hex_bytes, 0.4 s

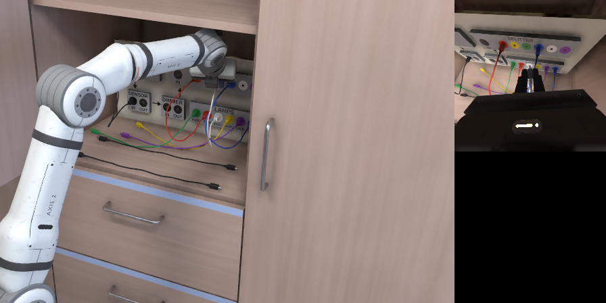R -6 445 1359, 11 62 78, 99 0 -14, 11. Base. Camera 655, 2 43 90, 100 -5 0

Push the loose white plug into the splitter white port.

880A1F9FC60D739999FFF800800800
